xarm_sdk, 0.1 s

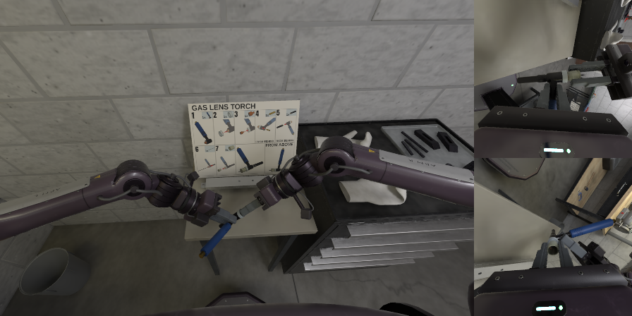R 379 -47 139, -12 70 -70, -61 51 61, 21. L 357 3 121, -14 -76 -63, -2 -64 77, 13. Base. Camera 134 -5 651, 66 -4 -75, -6 -100 0
right.set_servo_cartesian([379.3, -47.4, 138.7, 139.1, 21.5, -147.4])
right.set_gripper_position(160)
left.set_servo_cartesian([356.8, 3.2, 121.3, 129.5, 4.3, -7.1])
left.set_gripper_position(97)
base.move(0.0, 0.0, 0.0)

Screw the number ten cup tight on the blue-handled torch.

right.set_servo_cartesian([379.3, -47.5, 138.1, 136.0, 11.1, -159.8])
right.set_gripper_position(276)
left.set_servo_cartesian([357.2, 3.4, 122.5, 129.1, 4.4, -6.9])
left.set_gripper_position(2)
base.move(0.1, 0.0, 0.0)
